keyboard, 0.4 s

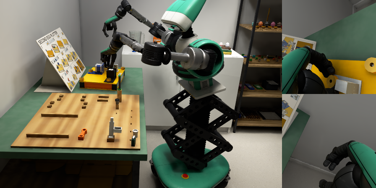R -198 326 1821, 0 100 0, -98 0 18, 26, tips 15 26 124, 24 68 125, 7 67 125, -10 40 66, -22 39 59. L -177 464 1531, -15 98 -9, 55 0 -83, 25, tips 14 -25 125, 24 -66 125, 6 -64 124, -10 -40 59, -22 -41 54. Base. Camera 1378, 1 38 92, 100 -3 0

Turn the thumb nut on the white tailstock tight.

L> s1 q1 x23 thumb 1 -17 -5 index -1 8 -2 middle 0 7 -3 ring 0 -1 -5 little 1 0 -4
